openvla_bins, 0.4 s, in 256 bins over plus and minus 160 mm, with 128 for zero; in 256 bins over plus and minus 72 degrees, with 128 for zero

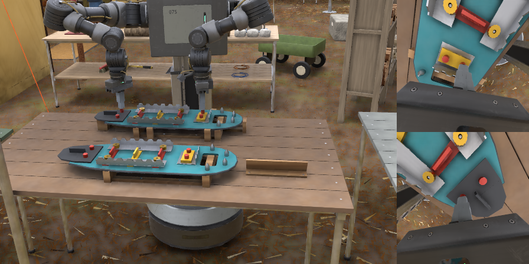R -327 -113 1860, 3 91 41, -63 33 -70, 0. L 17 -106 1799, 4 91 41, -7 -41 91, 0. Base. Camera 734, -3 -91 -41

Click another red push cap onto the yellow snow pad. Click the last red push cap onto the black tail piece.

128 135 131 128 128 128 0 128 135 131 128 128 128 0 128 128 128
